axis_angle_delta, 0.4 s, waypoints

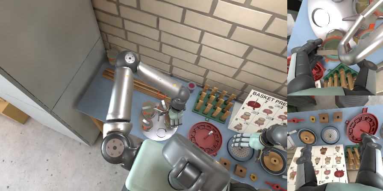R 351 -291 267, -1 0 -100, 0 100 0, 126, tips 0 -75 145, 23 74 147, 0 74 147, -23 74 147. L 403 94 103, -1 1 -100, 83 56 -1, 80, tips 0 50 145, 23 -40 146, 0 -48 147, -23 -39 146. Base. Camera -22 76 1291, 37 18 -91, 40 -91 -1

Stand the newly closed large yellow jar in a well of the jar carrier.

right position: 0.0 0.0 0.0; gripper: 11.0; thumb: 0.0 1.2 0.0; index: 0.0 -1.2 0.0; middle: 0.0 -1.2 0.0; ring: 0.0 -1.2 0.0
left position: 0.0 0.0 -0.1; rotation: -0.41 -0.91 -0.09 0.1; gripper: 8.2; thumb: 0.0 0.1 0.0; index: 0.0 -0.1 0.0; middle: 0.0 -0.1 0.0; ring: 0.0 -0.1 0.1
